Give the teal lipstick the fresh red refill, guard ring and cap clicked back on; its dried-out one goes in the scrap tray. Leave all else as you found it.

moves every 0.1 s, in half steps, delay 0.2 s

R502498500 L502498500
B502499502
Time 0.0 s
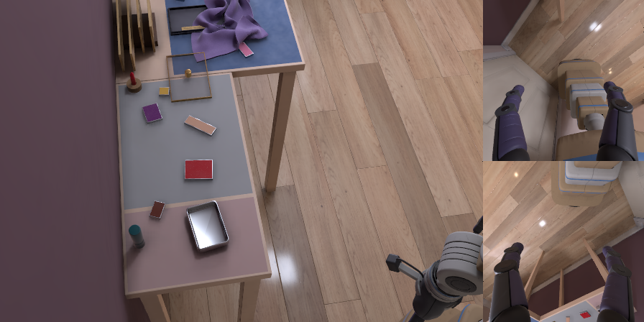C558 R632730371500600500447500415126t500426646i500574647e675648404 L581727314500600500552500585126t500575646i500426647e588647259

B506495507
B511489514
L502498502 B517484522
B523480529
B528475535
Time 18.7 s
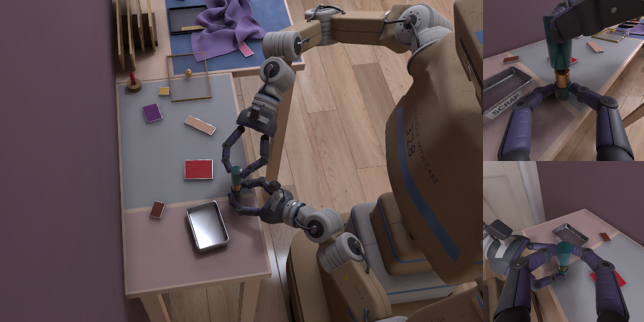C558 R504750399463545419409500542018t500483645i500518646e559736499 L505774398423534553557500582020t500518645i500481646e580755306

R423498497t500515494i500476490 Li500511496
R405514495i500477490 Lt500493498
R401522496t500514494i500478491
R417538496502500502500t500514495i500479492 Lt500492497i500513495
R441554499 Lt500490497i500515495
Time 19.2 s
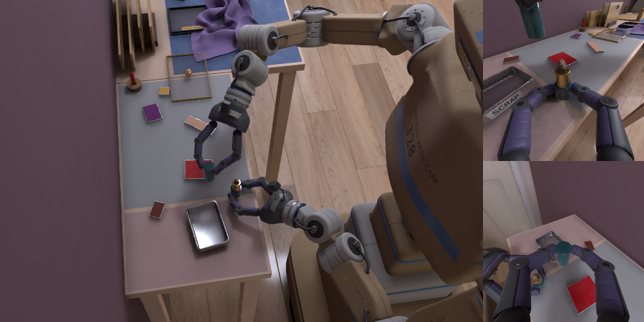C558 R486748399464545418409501541019t500482646i500518646e550732493 L505774398423534553557500582021t500518646i500481646e580755306

R470568500t500513495i500480492 Lt500489496i500516494
R492574499e507522487 Lt500490497i500514495
R502558500 Lt500494498i500509497
R504534500
R504514498
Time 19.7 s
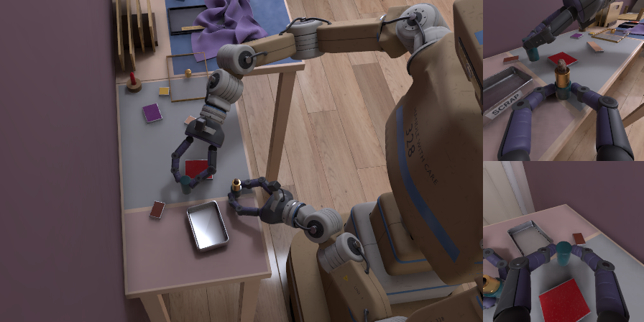C558 R475764399464546419409500541019t500482646i500518646e547734485 L505774398423534553557500582021t500518646i500481646e580755306

hold
R502498500
hold
Rt500510496i500485494
R502496498t500503499i500495499
Rt500499500i500501500
Rt500497500i500503500
R504494502t500495500i500505500
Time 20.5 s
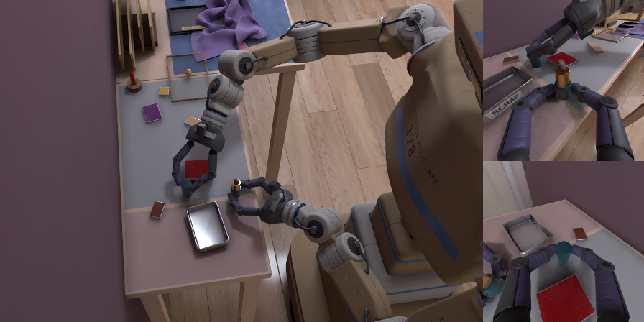C558 R475768399463546419409500541020t500482646i500518646e548735484 L505774398423534553557500582021t500518646i500481646e580755306

R512482517t500492500i500507500
R520468534t500494500
R526460545i500503500
R532458547
R550468528
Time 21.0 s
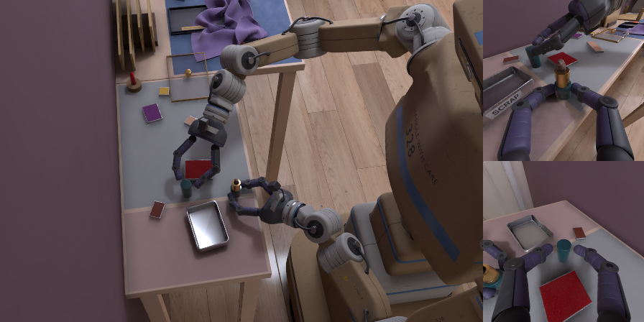C558 R476765403463546419409500541035t500474646i500525647e549735488 L505774398423534553557500582021t500518646i500481646e580755306

R572480510
R592490493
R599492488e547508541
R589496485
R568504482
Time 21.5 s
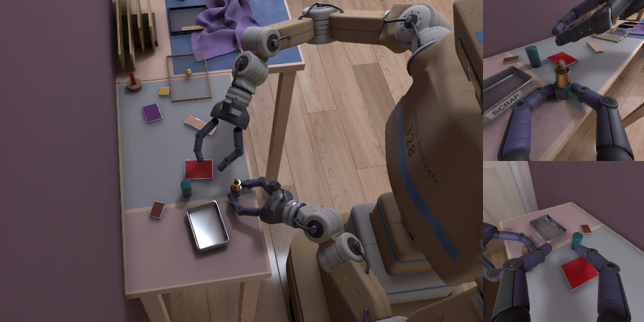C558 R492758409463546419409500542037t500473646i500526647e559735500 L505774398423534553557500582021t500518646i500481646e580755306

R537518473
R510532469
R494536468
R491532473
R494518483
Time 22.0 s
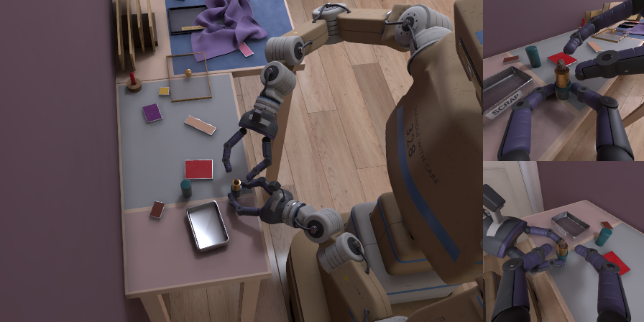C558 R505762403463546419409500541037t500473646i500526647e565739502 L505774398423534553557500582021t500518646i500481646e580755306

hold
hold
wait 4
R504496500t500505500i500495500 Lt500490496i500516494
R504494500 Lt500484494i500524490
Rt500505500i500495500 Lt500483493i500526489
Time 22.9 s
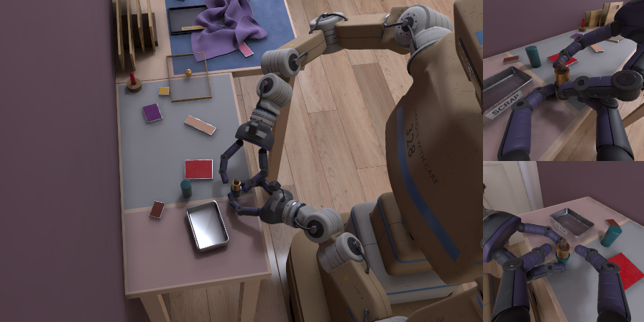C558 R504767400463546419409500541037t500473646i500526647e564742499 L505774398423534553557500582021t500518646i500481646e580755306

Rt500505500i500495500 Lt500483493
Rt500505500i500495500
Rt500505500i500495500
Rt500505500i500494500
Rt500505500i500494500
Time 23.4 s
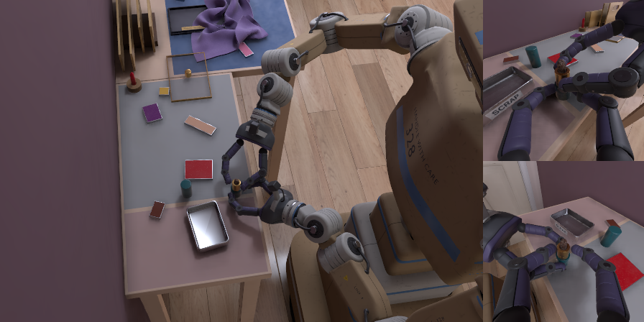C558 R504766400463546419409500541022t500481646i500519647e564742499 L505774398423534553557500582020t500518646i500482646e580755306

Rt500506498i500491497
Rt500520490i500471484
R504494498t500532481i500456469 L502500500
R503488496t500535477i500453463 L504504500
R503484496t500535478i500452464 L504506500t500481492i500528487
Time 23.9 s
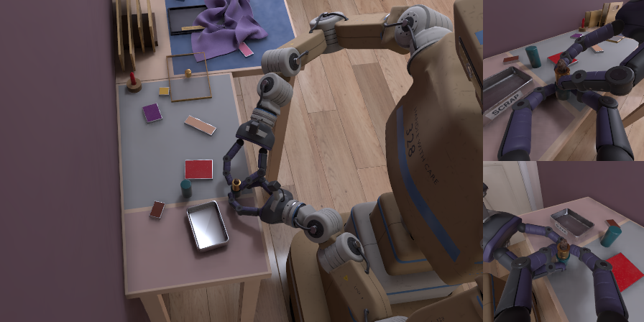C558 R504766400463546419409500541014t500485646i500515646e564742499 L505774398423534553557500582020t500518646i500482646e580755306

R502480498 L504508498t500478489i500533483
R502484500 L502508500t500474487i500538479
R502492500 L502510500t500471485i500542475
Lt500469482i500546470
L504506498t500466480i500549465
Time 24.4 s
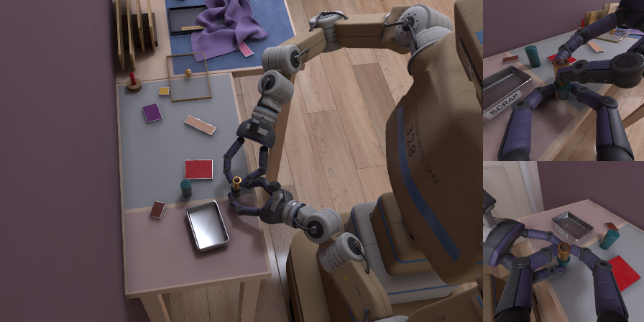C558 R504763400463546419409500541013t500486645i500515646e563741499 L505774398422534553557500582019t500517645i500481646e581755307

L504500498
L504496498
L504494498t500467480e494494497
hold
hold
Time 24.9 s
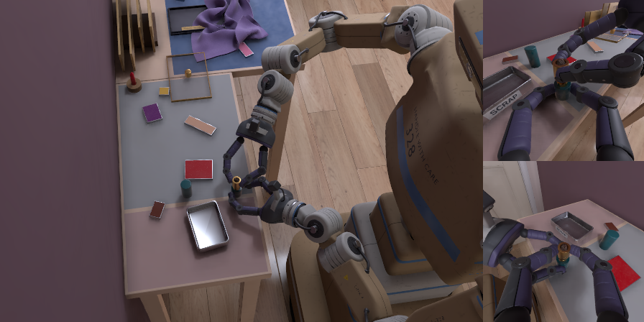C558 R504763400463546419409500541013t500486645i500515646e563741499 L505774398423534553557500582018t500516645i500482646e581755307

L502496498
R502492500t500532481i500454467 Lt500469483i500546469
R502472500t500526486i500460475 Lt500474487i500540476
R502450500t500521490i500467482 L500496498t500480491i500533483
R500434504t500518492i500471486 Lt500483493i500529487
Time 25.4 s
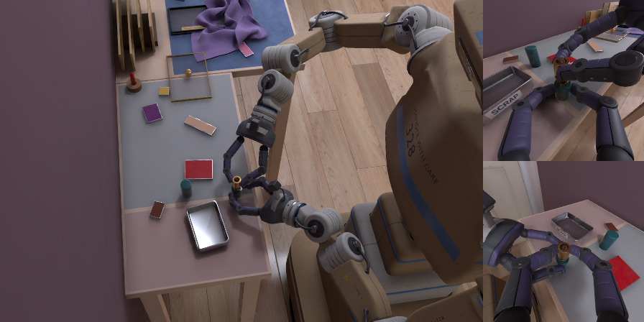C558 R504763400463546419409500541013t500486645i500515646e563740499 L505774398423534553557500582019t500516645i500481646e580755306

R499438512t500516493i500474488 L502498498t500485494i500525489
R498462536t500515494i500477489 Lt500486495i500523490
R497490561t500513494i500478490 Lt500487495i500521491
R498512583t500513495i500480491 Lt500488495i500520492
R497524589t500512495 Lt500488496i500519493
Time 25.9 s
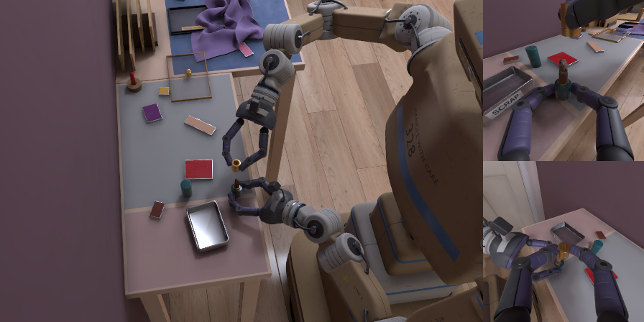C558 R504750405463546419409500541014t500485646i500515647e560734502 L505774398423534553557500582020t500518646i500481646e580755306

R496546571i500481492 Lt500489496i500518493
R497566541i500482492
R500578518t500512495 Li500517493
R503576506t500511496e513526492
R504556498i500483493e507520491 Lt500489496i500517494
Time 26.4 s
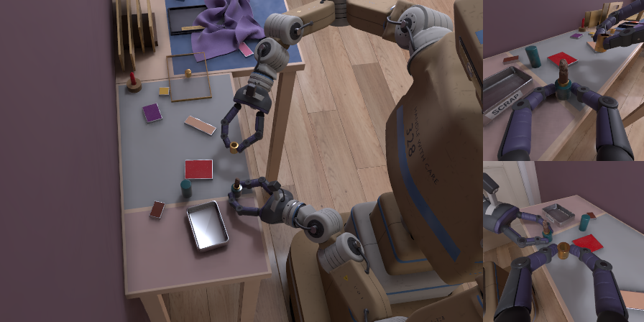C558 R502762423463546419409500541014t500484646i500515647e572731513 L505774398423534553557500582020t500518646i500481646e580755306

R502534498
R502514498
Lt500493498i500512496
Lt500494498i500510497
Lt500496499i500508498
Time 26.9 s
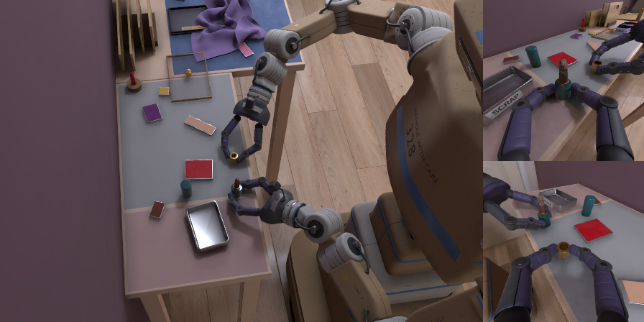C558 R502773423463545419409500541014t500484646i500515647e574735511 L505774398423534553557500582021t500518646i500481646e580755306

Li500506498
L502496498t500498499i500502499
Lt500501500i500499500
Lt500503500i500497500
Lt500505500i500496500
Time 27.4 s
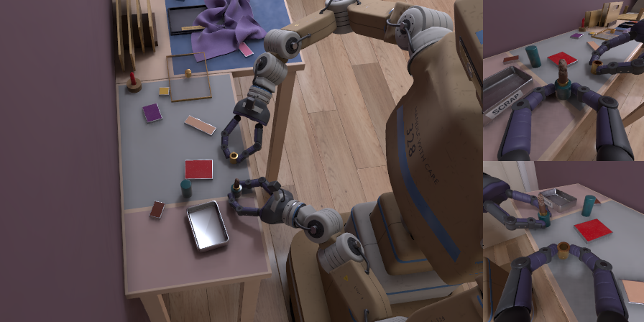C558 R502773423463545419409500541014t500484646i500515647e574735511 L505774398423534553557500582023t500519646i500480647e580755306

L502496500t500507500i500494500
L502492500t500505500i500496500
L502482500t500502500i500498500
L504470500
L504466500
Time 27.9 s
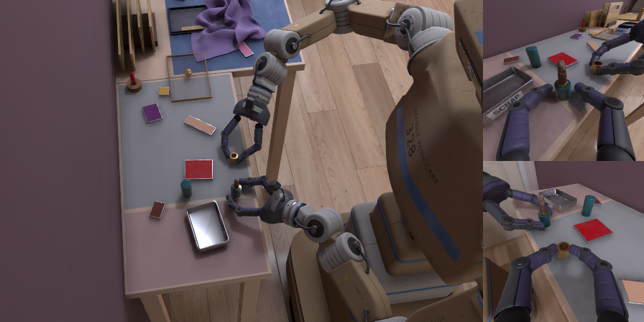C558 R502773423463545419409500541014t500484646i500515647e574735511 L505773398423535553557500582036t500526646i500474647e580754306

L504470498
L504480498
L504490500
hold
hold
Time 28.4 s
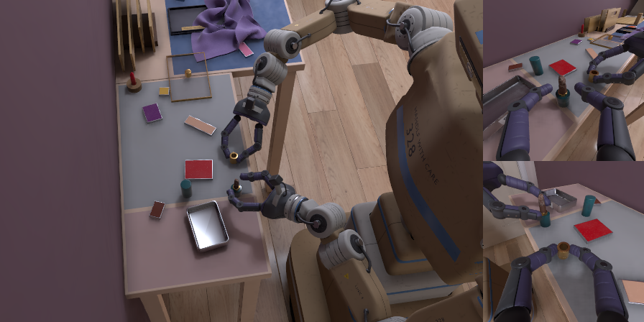C558 R502773423463545419409500541014t500484646i500515647e574735511 L505767398423534553557500582036t500526646i500474647e579754305

hold
L500498498t500495500i500506500
hold
L500498498t500495500
Lt500495500i500506500
Lt500495500i500506500
Lt500495500i500506500
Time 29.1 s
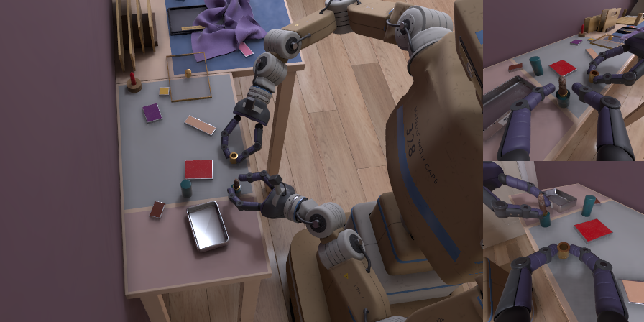C558 R502773423463545419409500541014t500484646i500515647e574735511 L505767398423534553557500582026t500521646i500479647e579753306

Lt500495500i500506500
Lt500495500i500506500
Lt500495500i500506500
Lt500499499i500502499
Lt500496498i500507497
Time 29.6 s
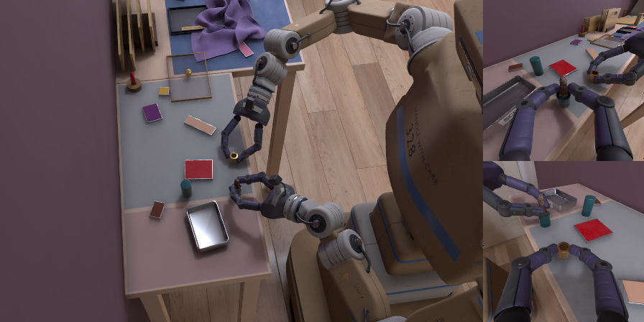C558 R502773423463545419409500541014t500484646i500515647e574735511 L505767398423534553557500582011t500514646i500487647e579753306

L502494498t500492496i500512494
L502476498t500490496i500515493e490490497
L502454498e483486496
L497444492500498502500e484486498
L492446483500494500500e485486496
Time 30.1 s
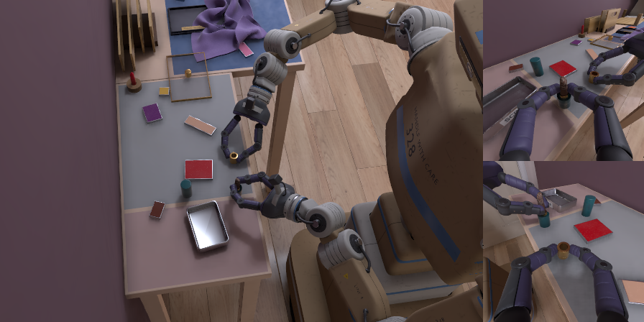C558 R502773423463545419409500541014t500484646i500515647e574735511 L505765398423534553557500582007t500513646i500489646e578753305

L477462460500488500500
L463484440500482500500
L450496421500478500500
L446500418500476500500e499492476
L455508429500478502500e500492480
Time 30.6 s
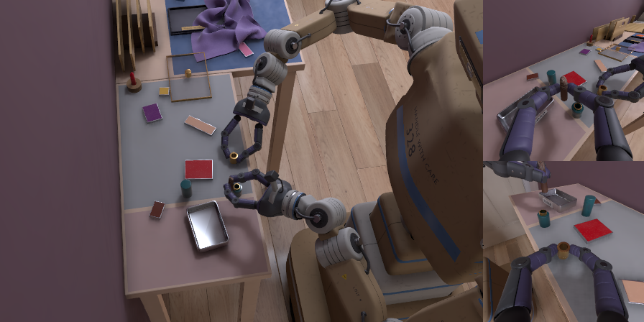C558 R502773423463545419409500541014t500484646i500515647e574735511 L500755390419534547550500587007t500513646i500489646e575750303

L465518444500482502500e501496488
L482528468
L495532489500496500500
L502522498
hold
